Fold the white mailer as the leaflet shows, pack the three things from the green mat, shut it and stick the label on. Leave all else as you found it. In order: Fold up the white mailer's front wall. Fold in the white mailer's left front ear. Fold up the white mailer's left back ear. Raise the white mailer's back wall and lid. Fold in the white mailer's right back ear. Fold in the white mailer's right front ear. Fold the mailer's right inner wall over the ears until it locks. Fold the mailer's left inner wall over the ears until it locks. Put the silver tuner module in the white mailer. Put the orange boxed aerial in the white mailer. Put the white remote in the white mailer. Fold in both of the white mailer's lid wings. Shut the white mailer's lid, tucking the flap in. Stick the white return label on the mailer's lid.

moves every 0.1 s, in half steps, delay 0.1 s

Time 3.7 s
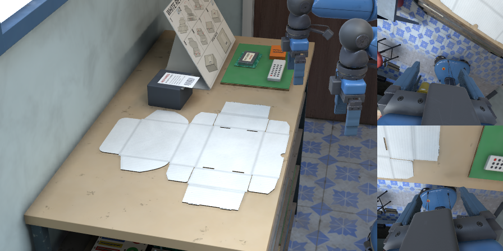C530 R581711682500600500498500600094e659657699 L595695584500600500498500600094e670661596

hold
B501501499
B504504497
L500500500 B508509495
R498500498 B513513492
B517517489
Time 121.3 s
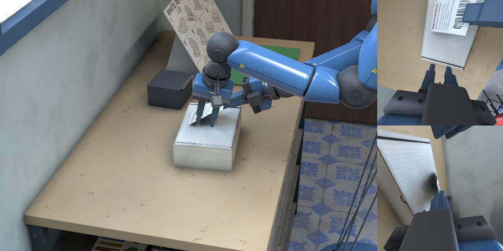C530 R521706631411541518460409508000e639668665 L509702604484597518597519483025e593660569

R512532498 L493504572488500490500
R508530498 L493508572490502490500
R504520498 L495518570490502490500
R500510500 L499530564490500490500
L503542556490500490500
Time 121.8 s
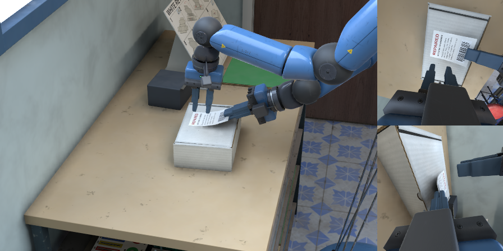C530 R524714631410541518460409508000e639668665 L508705624494600507598507481025e582651582

L507550546490502492500
L506544526494502494500
L504532506
L500528498
R502498498500500500512 L500524498
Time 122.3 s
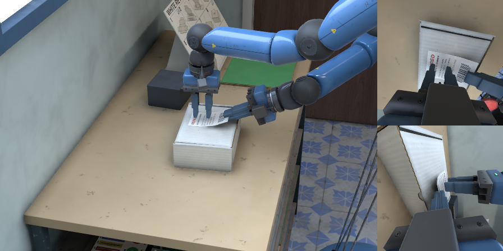C530 R524715631411541518460409508000e639668665 L509716634501600500598499480025e574642592

R500496498 L500514498
R500490498
hold
R502492498500498502500
R512496498500492502500
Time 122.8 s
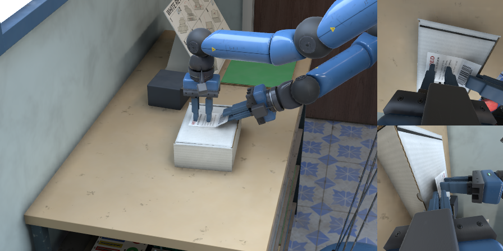C530 R524714631411541518460409508013e639668665 L509719634501600500598499480025e573641592

R520496496500484500500
R524494496500482500500
R524492504500482498500
R529480539504488486500
R533468575505494472538 L500502498
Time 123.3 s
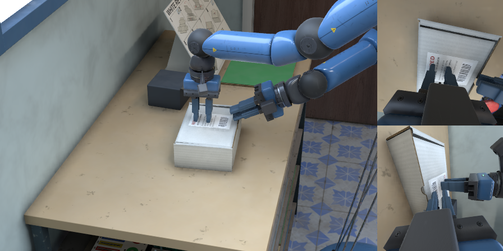C530 R530712631410543506457410502012e649667672 L509719634500600500598500480025e574641592

R538462589503492468500 L502484498
R540462589501488472500 L504466498
R540460587500484480500 L520464496
R540460587496484488500 L538478493
R540462583496484498500 L544496491
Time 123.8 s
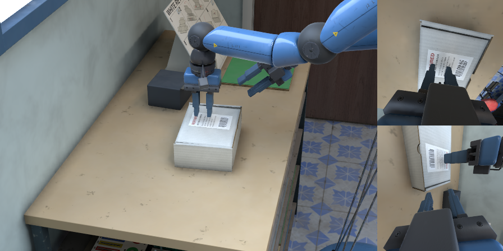C530 R540703653422562499438422496046e664664670 L510714634500600500598500480025e577645590

R535464577496486506500 L542508491
R523476554496492508500 L528526493
R506490522 L512540498
R498500504 L502534500
hold
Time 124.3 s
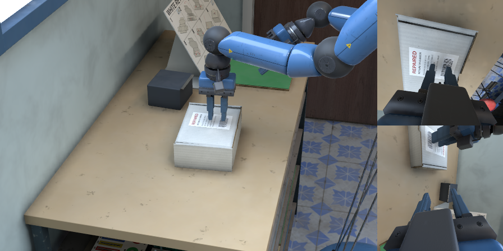C530 R548695669421560489440420493050e671661656 L519718632500600500598500480025e584651587

L500476500
L500436498
L500420476502500502500
L501430448502498504525
L503450426508498510500
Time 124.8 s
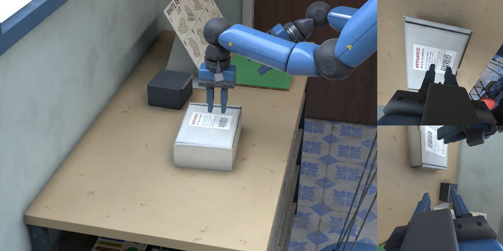C530 R547695670421560489440420493050e671661656 L519707628499600501598501480025e587654583

L502466412514498518500
L502476406516498522500
L502478404516496524500
L502478406516496524500
L502478408516498524500
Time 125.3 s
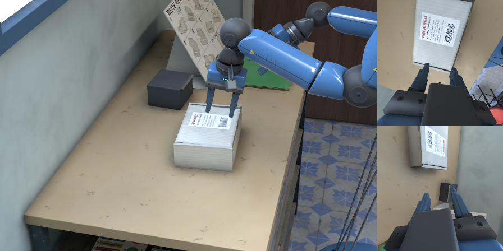C530 R547695669421560489440420493050e671661656 L519698607483598513597519484050e600663569

L502476408516498524500
L502478408516496524500
L501484436512498518500
L502494474
hold
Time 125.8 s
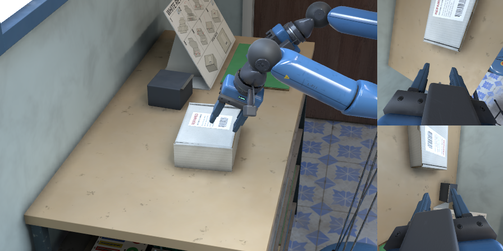C530 R547695669421560489440420493050e671661656 L520693584463589527591541490050e616667559

hold
hold
hold
hold
hold
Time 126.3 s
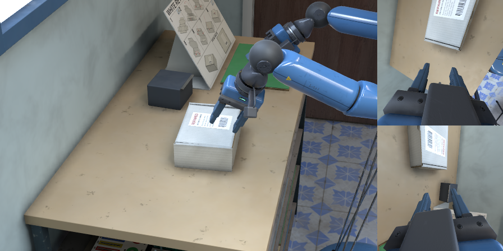C530 R547695670421560489440420493050e671661656 L520693583463589527591541490050e617667558

hold
hold
hold
hold
hold
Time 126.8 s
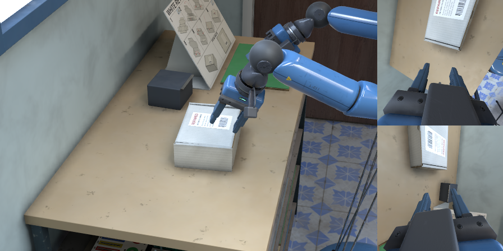C530 R547695669421560489440420493050e671661656 L520693583463589527591541490050e617667558

hold
hold
hold
hold
hold
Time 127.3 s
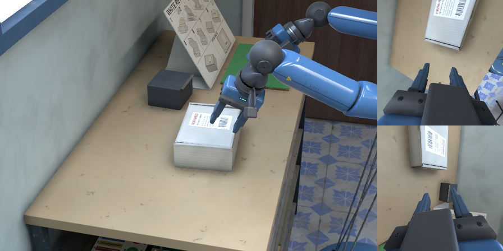C530 R547695669421560489440420493050e671661656 L520693583463589527591541490050e617667558

done
